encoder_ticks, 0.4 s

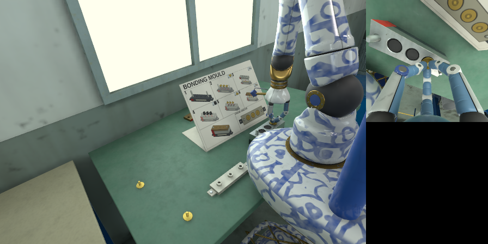R joints 18 21 -20 141 21 21 34, 289 -169 897, 0 1 -100, 0 -100 -1, 3, tips 0 -8 146, 10 6 146, -7 4 146. Torso joints 577. Base. Camera -94 533 1375, 72 -46 -52, -59 -80 -12
2252,2282,1819,3658,2284,2284,2430,3,0,-8,146,10,6,146,-7,4,146,577,0,0,2048

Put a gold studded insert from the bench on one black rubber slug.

2263,2293,1830,3658,2295,2272,2419,0,1,-5,145,6,4,144,-3,3,144,577,0,0,2048
